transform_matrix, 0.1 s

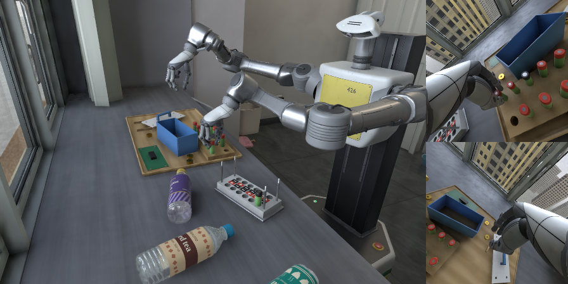R 628 -417 205, 0 0 -100, 100 0 0, 22, tips 15 31 134, 26 69 135, 7 69 135, -11 43 72. L 627 -132 65, 0 1 -100, -99 13 1, 13, tips 16 -36 135, 26 -64 136, 7 -65 136, -11 -43 71. Base. Camera 1076 702 521, -43 -79 -43, -88 48 0
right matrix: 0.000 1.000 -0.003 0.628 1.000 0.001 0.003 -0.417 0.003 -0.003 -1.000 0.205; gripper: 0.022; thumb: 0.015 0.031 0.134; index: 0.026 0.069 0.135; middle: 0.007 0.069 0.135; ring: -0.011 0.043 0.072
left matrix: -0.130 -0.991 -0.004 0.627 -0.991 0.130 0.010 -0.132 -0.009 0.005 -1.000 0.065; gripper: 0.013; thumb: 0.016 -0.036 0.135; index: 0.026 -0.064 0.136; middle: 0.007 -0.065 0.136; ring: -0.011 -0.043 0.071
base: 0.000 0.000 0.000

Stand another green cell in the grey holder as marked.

right matrix: 0.000 1.000 -0.003 0.628 1.000 0.000 0.003 -0.417 0.003 -0.003 -1.000 0.205; index: 0.026 0.069 0.136; middle: 0.007 0.070 0.135
left gripper: 0.000; thumb: 0.016 -0.035 0.133; index: 0.026 -0.059 0.135; middle: 0.007 -0.065 0.135; ring: -0.011 -0.044 0.071
